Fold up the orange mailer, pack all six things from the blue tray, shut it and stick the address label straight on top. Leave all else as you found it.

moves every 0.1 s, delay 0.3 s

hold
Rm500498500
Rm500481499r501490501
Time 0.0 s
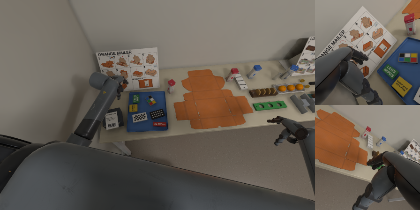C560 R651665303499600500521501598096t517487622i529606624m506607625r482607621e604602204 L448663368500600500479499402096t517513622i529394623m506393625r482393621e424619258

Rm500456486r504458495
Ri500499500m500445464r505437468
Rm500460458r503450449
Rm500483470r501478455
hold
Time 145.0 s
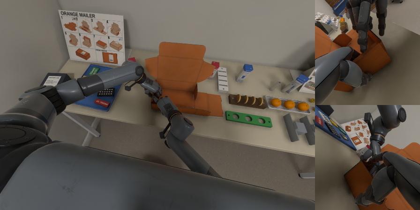C560 R506654337491586551453452574056t517502624i529606622m506544575r487540566e572622222 L494664358500600500401500516004t517454621i525433624m506433624r486433620e414589303

Ri496454499 Lt500501500i500498500m500498500r500498500
Ri496454498 Lt500502500i500498500m500497500r500497500
Lt500508500i501494500m500495500r499494500
R506524500 Lt500516501r500496500
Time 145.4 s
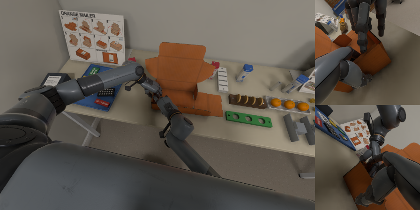C560 R506654337491586551453451574055t517502623i529603623m506544575r487540566e572622223 L494664357500600500401500517009t516456621i526431624m506431624r485432620e414589304

Lt500515502m500499500r500499500
Lt500511502i500500501m500501501r500502501
Lt500506501i500502500m500503500r500503501
Li500503500m500503500
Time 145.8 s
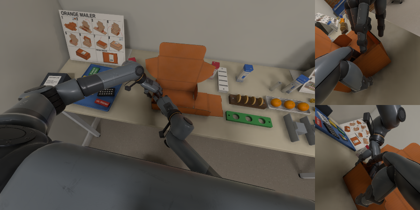C560 R506653337491586551454451574054t517502623i529602623m506544575r487540566e572622223 L494664357500600500401500517027t516469622i526425624m506427624r485427620e414589304

Li500504500
hold
Li500502500
Lt501501500i500501500
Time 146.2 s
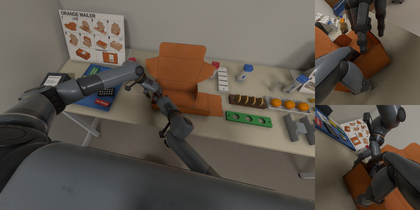C560 R506653337491586551454451574054t517502623i529602623m506544575r487540566e572622223 L494664357500600500401500517030t516475623i526428624m506430625r485430621e414589304

hold
hold
hold
L500502503
L500503504
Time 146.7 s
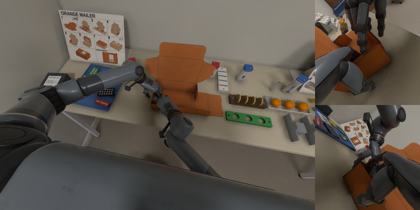C560 R506653337491586551453451574054t517502623i529602623m506544575r487540566e572622223 L494664357500600500401500517030t517476623i526430625m506430625r485430621e414589304

L501503505
L501502504
hold
hold
R507523500t500501500i496462500
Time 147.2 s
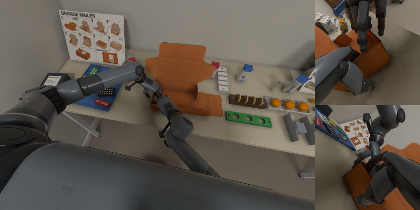C560 R506653337491586551453451574054t517502623i529602623m506544575r487540566e572622223 L494664358500600500401500517030t517476623i526430625m506430625r485430621e414589304

R506513500t500504501i498481503
R509501500491502494500t500508501i498484503m500500498r500500499
R523489498488504496500t500507500i498485503m500500497r500501498
R536477495485505499500e538488515 Li500501500
R540470492484505501500t500504499i500497500m500500498r500500498
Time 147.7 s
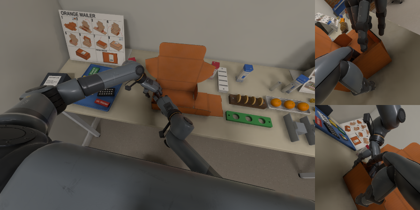C560 R507653337493587549453454575052t517504624i529603623m506544575r487540566e575621224 L494664358500600500401500517030t517476623i526430625m506430625r485430621e415589303

R541471491485505503500t500494498i500503499m500500503r500499502
R541477493486506504500t500497500i500501500m500500503
R542484496488507505500t500507499i499491500m500500499r500501500
R545492498490509508500t500499500i500499500m500500501r500500501
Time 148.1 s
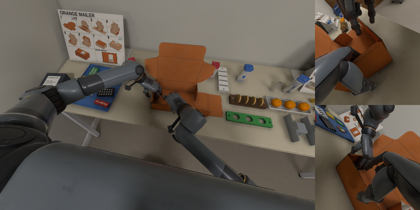C560 R521644333495595531459470586037t517511623i527586626m506544572r487541564e589616227 L494664357500600500401500517029t517476623i526431625m506430625r485430621e414589303

R547500499492510510500t501504500i500495500m500500499r500500499
R547506501494511511500t500492500i501506498m500500502r500500501
R549511503495512511500r500500501
R549513504496513511500t500494499
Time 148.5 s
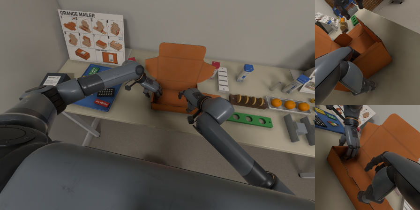C560 R540639331487598516471481594037t517510623i527584626m506544574r487540566e599610223 L494665357500600500401500517029t517476623i526431625m506430625r485430621e414589303

R545512503497512510500
R528508502498508507500
R510503500
hold
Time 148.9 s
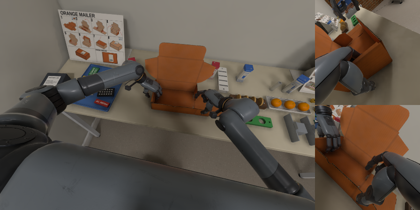C560 R560643332474596512491485598045t517505623i527588624m506544575r487540567e603606216 L494664357500600500401500517029t517476623i526431625m506430625r485430621e414589303

R499500500
hold
hold
Lt500496500i500505500m500505500r501506500
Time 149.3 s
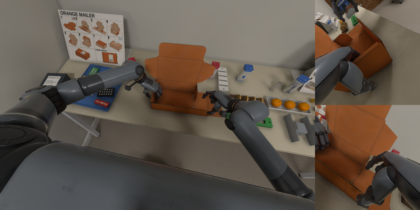C560 R565645332470595512497486599045t517504622i527589624m506544575r487540567e604606215 L494665357500600500401500517029t517476623i526431625m506430625r485430621e414589303

R500500500
Lt500496500i500502500m500505500r501506500
Lt500497500i500498500m500505500r501506500
Lt500497500m500505500r501506500
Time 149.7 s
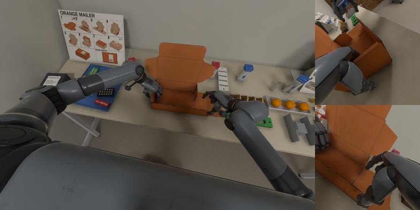C560 R564645332470595512496486599045t517504622i527589624m506544575r487540567e604606215 L494665357500600500401500517025t517474623i525433625m506433625r486433621e414589303

Lt500497500m500505500r501506499
Lt500496500m500505500r501507499
Lt500496500m500505500
Lt500496500m500505500r500505500
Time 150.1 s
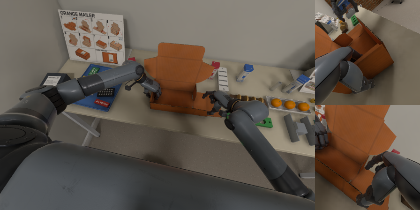C560 R565645332470595512496486599045t517504622i527589624m506544575r487540567e604606215 L494665357500600500401500517018t517470623i525432625m506439625r486440622e414589303

Lt500501500m500506500r500499500
Lt500496499i500503499m500501499
Lt501489497i499506499m500502498
Lt502482494i499509498m500503497r500501499
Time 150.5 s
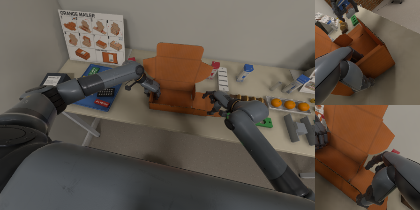C560 R565645332470595513496486599045t517504622i527589624m506544575r487540567e604606215 L494665357500600500401500517013t517468624i525432625m506444625r487445621e414589303

Li499508498m500506497r500502499
Lt501485495i500506498m500509496r500503499
Lt501487496
hold
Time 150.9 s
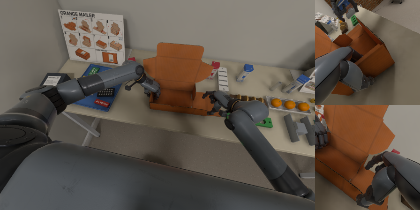C560 R565645332470595512496486599045t517504622i527589624m506544575r487540567e604606215 L494665357500600500401500517006t518463622i525439623m506443625r487443621e414589303

hold
Lt500487495
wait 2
L500499498
L500498497
hold
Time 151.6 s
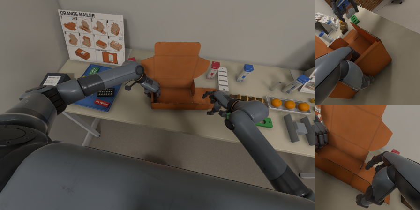C560 R565645332470595512496486599045t517504622i527589624m506544575r487540567e604606215 L494665357500600500401500517004t518462623i525440623m506443625r487445620e414589303

hold
hold
L489499502500501500500
L478497505
L471498506500501500500
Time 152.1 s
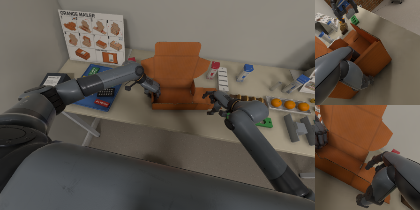C560 R565645332470595513496486599045t517504622i527589624m506544575r487540567e604606215 L494664357500600500401500517004t518462622i525440623m506443625r487445620e414589302

L471499505500501500500
L475501505500501500500
L480502504
L489502502
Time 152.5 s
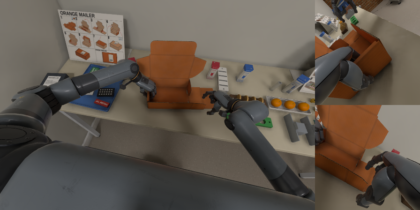C560 R565645332470595513496486599045t517504622i527589624m506544575r487540567e604606215 L485664358500600500402500518004t518462622i525440623m506443625r487445620e409587300

hold
Lt499488496i500505499m500509496r500502499
hold
L500500500500501500500t499491497i500504499m500507497r500501500
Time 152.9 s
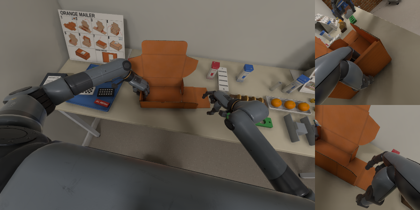C560 R565645332470595512496486599045t517504622i527589624m506544575r487540567e604606215 L478664360500600500402500519004t518462622i525440623m506443625r487445620e407586299

Lt500497499i500501499m500502499
L500500500500500500500t501500500i500499500m500499500r500499500
Lt500501500i500498500m500498500r500498500
Lt500501500i500498500m500498500r500497500
Lt500502500i500497500m500498500r500496500
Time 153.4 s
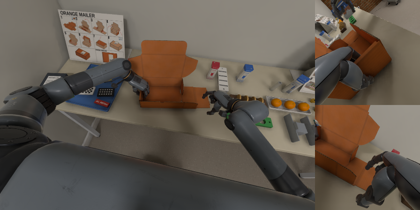C560 R565645332470595512496486599045t517504622i527589624m506544575r487540567e604606215 L478664360500600500402500520006t518464623i525439623m506443625r487446620e408586300

Lt499507500i501494501m500493500r499492500
Lt499513500i501487501m500486499r499486500
Lt499517500i502482501r498482501
Lt500516501i501484501m500485500r499488501
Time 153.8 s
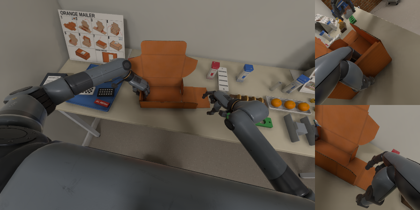C560 R565645332470595512496486599045t517504622i527589624m506544575r487540567e604606215 L478664360500600500402500519014t518467623i525435624m506439625r486440620e408586300

Lt500510500i501492500r499490500
Lt500505500i500499500
Li500502500
Li500503500r500498500
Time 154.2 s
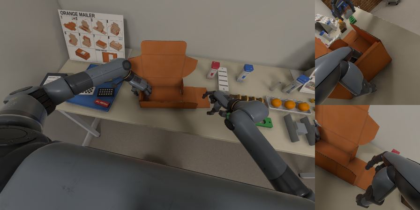C560 R565645332470595512496486599045t517504622i527589624m506544575r487540567e604606215 L478664360500600500402500519050t517485624i527416625m506421625r485423621e408586300

Li500502500
hold
L500496500
L502477499500498500500
L503456499500496500500
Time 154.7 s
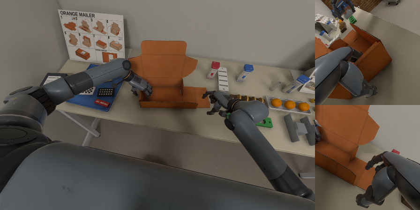C560 R565645332470595512496486599045t517504622i527589624m506544575r487540567e604606215 L478664360500600500402500519052t517487623i527419625m506419625r484419621e408586300

L504445499500496500500e483475500
L504448498500496500500
L503468499
L501489500
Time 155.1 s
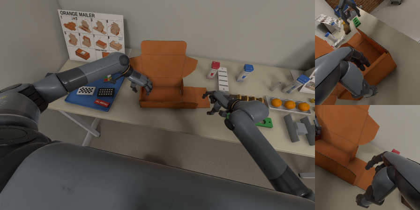C560 R565645332470595512496486599045t517504622i527589624m506544575r487540567e604606215 L479649360500600500401500515052t517487623i527419625m506419625r484419621e402580299

hold
hold
hold
hold
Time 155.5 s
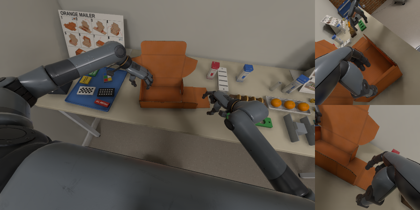C560 R565645332470595512496486599045t517504622i527589624m506544575r487540567e604606215 L480641359500600500401500513052t517487623i527419625m506419625r484419621e400577299

Lt500501500i500499500
Lt500506501i501493501m500511495r501506499
Lt500515501i502485501m500526481r502526488
Lt500518500i502479499m500533464r503537469
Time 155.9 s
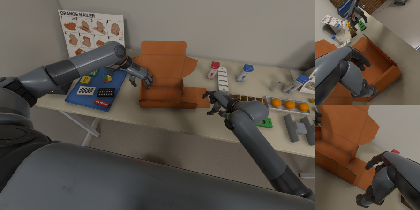C560 R565645332470595513496486599045t517504622i527589624m506544575r487540567e604606216 L480641359500600500401500513052t517487623i527419625m506419625r484419621e400577299

Lt500518498i501486499m500522460r502531454
Lt500512497i501491498m500510472r501515464
Lt500506498
Lm500501495r500501493
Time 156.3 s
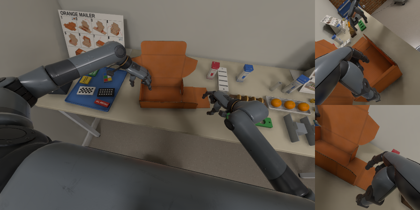C560 R565645332470595512496486599045t517504622i527589624m506544575r487540567e604606215 L480641359500600500401500513065t517507624i529397625m506454589r487457589e400577299

Lr500499495
Lm500500499
hold
hold
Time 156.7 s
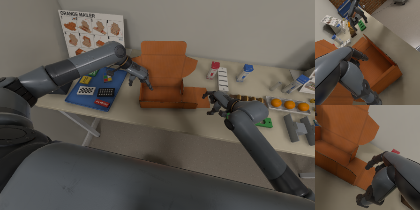C560 R565645332470595512496486599045t517504622i527589624m506544575r487540567e604606215 L480641359500600500401500513071t517512622i529394624m506456575r487460568e400577299

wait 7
L511500499501492500500
L523500498502484500500
L529499497503481500500
L529500497503480500500
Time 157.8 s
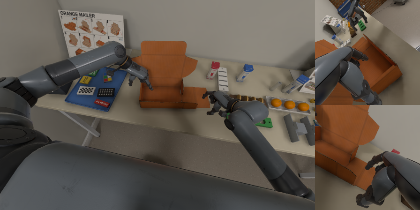C560 R565645332470595512496486599045t517504622i527589624m506544575r487540567e604606215 L481641359500600501400500509071t517513622i529394624m506456575r487460567e400577299

L527509499503481499500
L524520501502483499500
L519534504501485499500
L515544506501488499500
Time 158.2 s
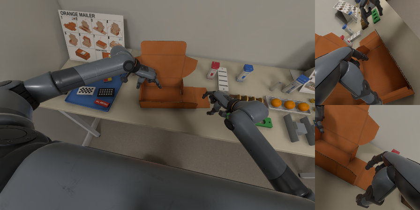C560 R564645332470595513496486599045t517504622i527589624m506544575r487540567e604606216 L493642359499600504402500481071t517513622i529394624m506456575r487460567e402581299

L509545503501492499500
L505537501
L501528500501498500500
L500518500
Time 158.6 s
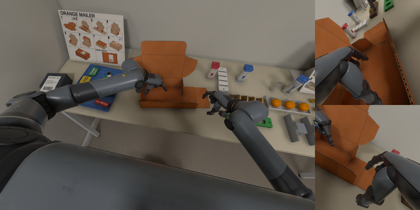C560 R565645332470595512496486599045t517504622i527589624m506544575r487540567e604606215 L500658361499600504407501464071t517513622i529394624m506456575r487460567e409592297

L499509500
L500503500
hold
hold
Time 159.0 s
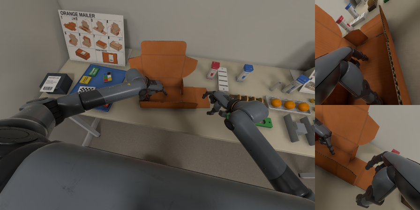C560 R565645332470595513496486599045t517504622i527589624m506544575r487540567e604606215 L500667361499600505407501462071t517513622i529394624m506456575r487460567e412595296

hold
Lt501500500i500501500
L499503500
L499506500
L499508500
L498511500t501498500
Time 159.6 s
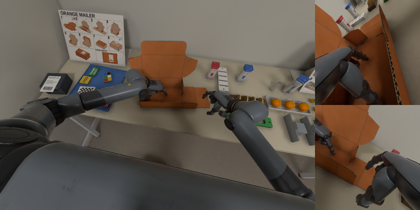C560 R565645332470595513496486599045t517504622i527589624m506544575r487540567e604606216 L500667361499600505407501462072t517514621i529395623m506456575r487460567e412595296

L498512499
hold
Lt501495501
Lt501494502
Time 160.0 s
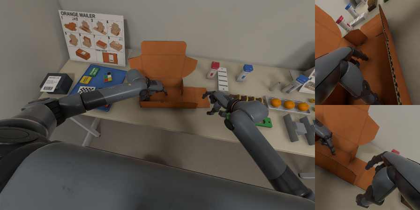C560 R565645333470595513496485599045t517504622i527589624m506544575r487540567e604606216 L500667362499600506407501462073t517515621i529395623m506456575r487460567e413596297

Lt501492502
L498513500t502491503
L498514500i500503501
L498515499i500504501
Li499505501
Lt501492502i499506502
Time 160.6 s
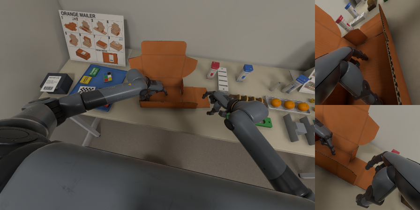C560 R565645333470595513496485599045t517504622i527589624m506544575r487540567e604606217 L501667362499600506407501463073t517515621i529395623m506456575r487460567e413596297

Lt501493501i499508502
Li499510503
Li499511503
Lt501492502i498513503
Li498514503
Li498515503
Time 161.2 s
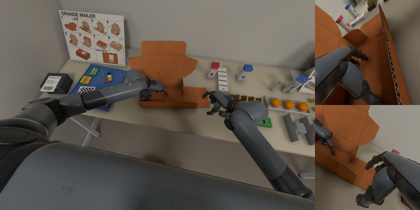C560 R565645333470595513496486599045t517504622i527589624m506544575r487540567e604606217 L501667362499600506407502462073t517515620i529395624m506456575r487460567e413596297

L497515499
hold
L496516499
hold
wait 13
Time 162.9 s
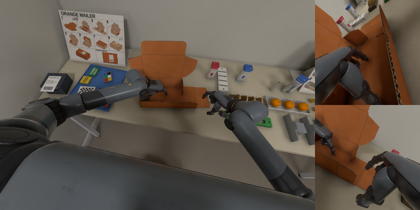C560 R565645333470595513496485599045t517504622i527589624m506544575r487540567e604606217 L501667362500600506407502462073t517516620i529396624m506456575r487460567e413596297

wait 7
R497503505
R483511515499497500500 Lt502491502
R468519526499493500500
R463523532499492500500
R467522532499494500500 Lt502492502
R482516532497499500500
R498510533495505501500
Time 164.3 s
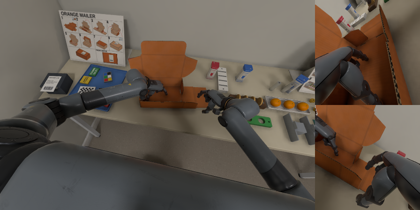C560 R555650339469595510490486599045t517504622i527589624m506544575r487540567e600610228 L501667362500600506407502462073t517516620i529396624m506456575r487460567e413596297

R501506534494509501500
R495503534494511500500
R484503530494509499500
R476505525495505499500t499501500
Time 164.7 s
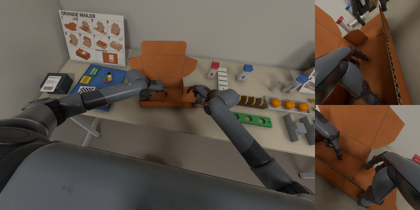C560 R549656352469595505491492599046t517504622i527589624m506544575r487540567e593613242 L501667362500600506407502463073t517516620i529397624m506456575r487460567e413596297

R471508516
R468510508499500498500
R467511499500497497500
R468511492500495496500t501500500
